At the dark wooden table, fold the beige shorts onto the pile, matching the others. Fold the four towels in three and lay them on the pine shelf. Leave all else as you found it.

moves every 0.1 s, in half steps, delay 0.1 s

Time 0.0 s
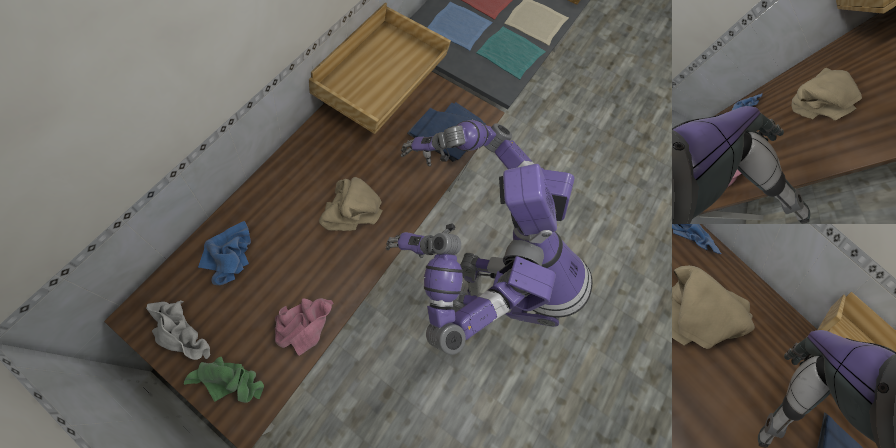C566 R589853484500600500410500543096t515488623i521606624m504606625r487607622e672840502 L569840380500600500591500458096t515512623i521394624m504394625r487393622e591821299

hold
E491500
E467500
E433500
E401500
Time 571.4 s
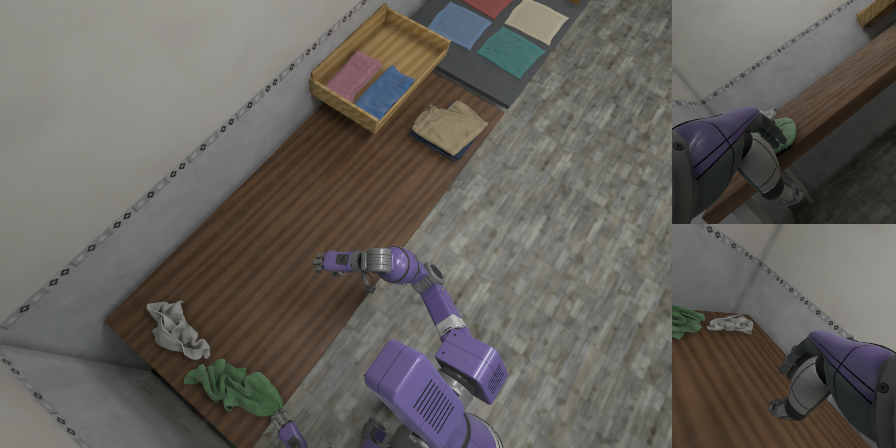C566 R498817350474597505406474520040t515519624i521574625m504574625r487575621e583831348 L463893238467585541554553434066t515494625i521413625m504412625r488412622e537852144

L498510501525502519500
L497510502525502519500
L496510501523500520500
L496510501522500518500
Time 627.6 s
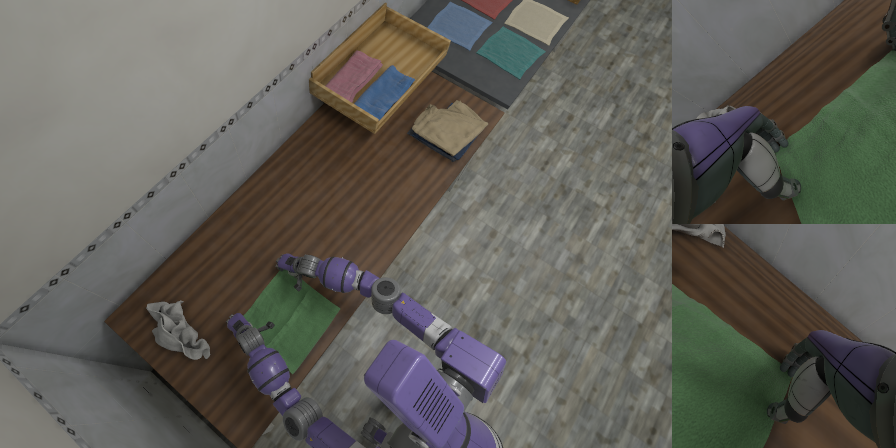C566 R459890372501600498415502553050t515514624i521579625m504579625r487580622e545824331 L420890318501600499572499430050t515486624i521421626m504420625r487420622e480836241

hold
hold
Rt500504500i500498501m500497500r500497500 Lt500496500i500503500m500503500r500503500
Rt500506500i500496500m500495500r500495500 Lt500494500i500505500m500505500r500505500
Rt500506500i500495500r500495500 Lr500505500
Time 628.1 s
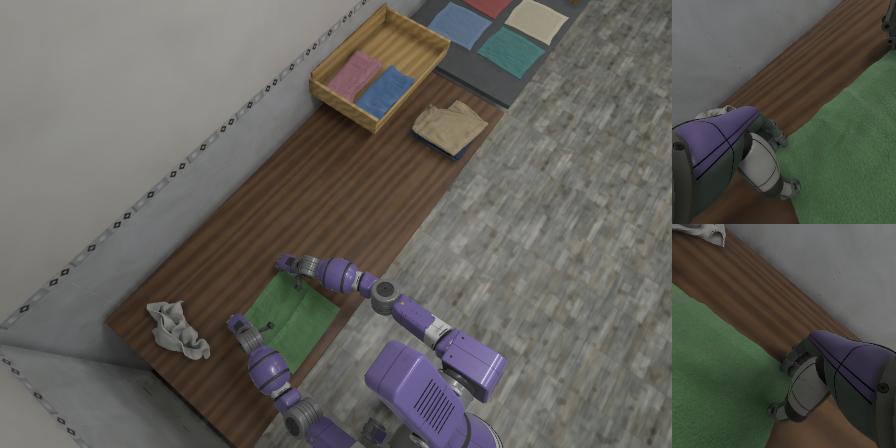C566 R458890372501600499415501553046t515516624i521577625m504577625r487577622e545824331 L420890318501600499572499430045t515483624i521423625m504423625r487423622e480836241

Rt500505500i500495500m500495500r500495500 Lt500495500i500505500m500505500r500505500
Rt500505500i500495500m500496500r500495500 Lt500496500i500505500m500505500r500506500
Ri500495500m500496500r500495500 Li500505500m500505500r500506500
Rt500504500i500495500m500496500r500495500 Lt500496500i500506500m500505500r500506500
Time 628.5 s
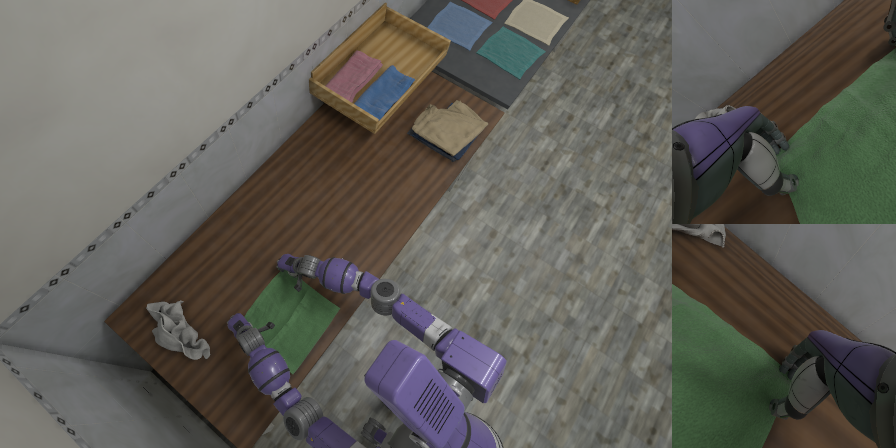C566 R459890372501600499415501553036t515521625i521572625m504571625r487571622e545824331 L420890318501600499572499430035t515479624i521428626m504429625r487430622e480836241

Rt500505500i500495500m500496500r500495500 Lt500496500i500506500m500505500r500506500
Rt500505500i500495500m500496500r500495500 Lt500496500i500506500m500505500r500506500
Rt500506500i500495500m500496501r500495500 Lt500496500i500506500m500505500r500506500
Rt500506500i500495500m500496501r500495500 Lt500495500i500506500m500505500r500506500
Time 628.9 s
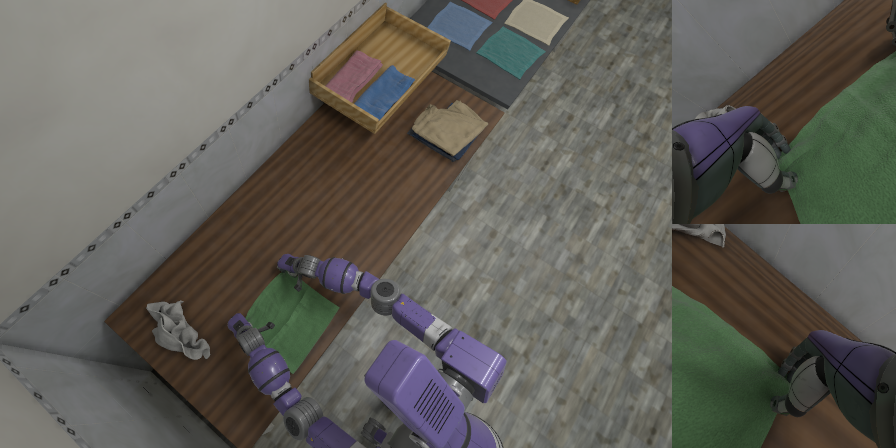C566 R459890372501600499415501553027t515525625i521567625m504567625r487565622e545824331 L420890318501600499572499430025t515475624i521434626m504435625r487437622e480836241

Rt500506500i500495500m500495500r500495500 Lt500495500i500506500m500505500r500506500
Rt500506500i500495500m500494500r500495500 Lt500495500i500507500m500505500r500506500
Rt500506500i500494500m500495500r500495500 Lt500495500i500507500m500505500r500506500
Rt500507499i500494500m500495500r500495500 Lt500494500i500507499m500505500r500506500
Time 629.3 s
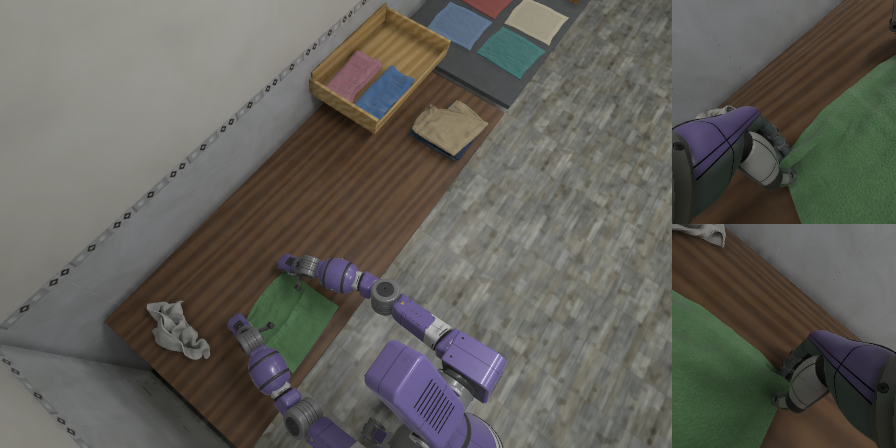C566 R459890372501600499415501553017t515529625i521562626m504561625r487559622e545824331 L420890318501600499572499430015t515471625i521440626m504440625r487444622e480836241

Rt500507499i500494500m500495500r500495500 Lt500494500i500508499m500505500r500506500
Rt500507500i500494500m500495500r500494500 Lt500494499i500507499m500505500r500506499
Rt500506500i500493500m500494500r500494500 Lt500493499i500506499m500505500
Rt500507499i500493499m500494499r500494500 Lt500492500i499507499m500505500
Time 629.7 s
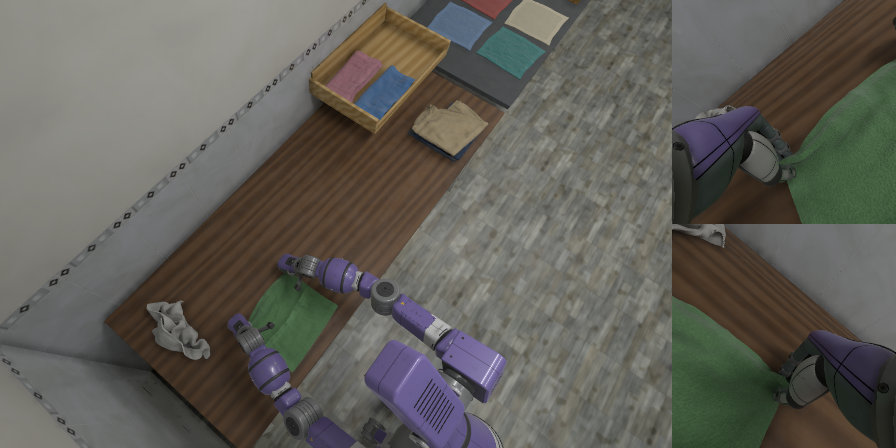C566 R458890372501600499415501553007t515535625i521556626m504556626r487553622e545824331 L420890318501600499572499430005t515467625i522447626m504446625r487451622e480836241

Rt500509499i500491498m500494499r500495500 Lt500494500m500506500
Rt500505499i500495499m500494500 Lt500498499m500506499
Rm500494499 Lt501483495i499510497m500506497
Rt500513496i499492497m500496498 Lt502470489i498516494m501509495
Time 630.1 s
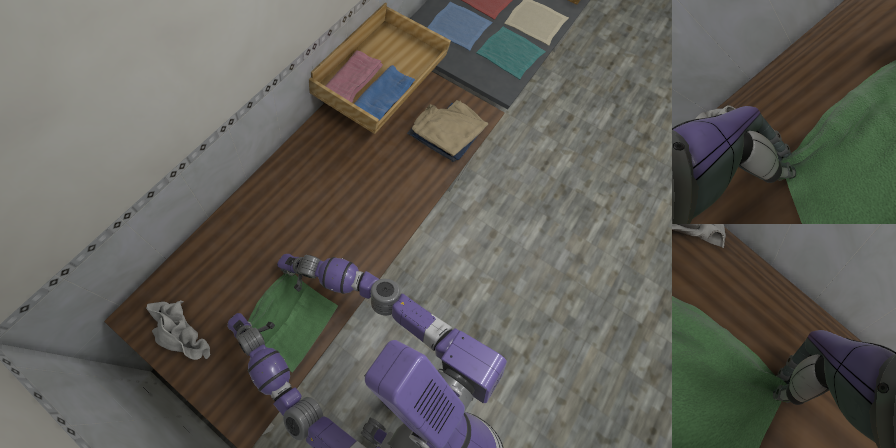C566 R458890372501600499415501553003t515534626i521553627m504552627r487547622e545824331 L420890318501600499572499430003t515467626i521448626m504449627r487452621e480836241

Rt502526491i498485494m500494496 Lt504461483i498521491m501510494
Rt503537484i498480491m501491494
Rt504539482i498479490m501490494 Lm501511494
hold
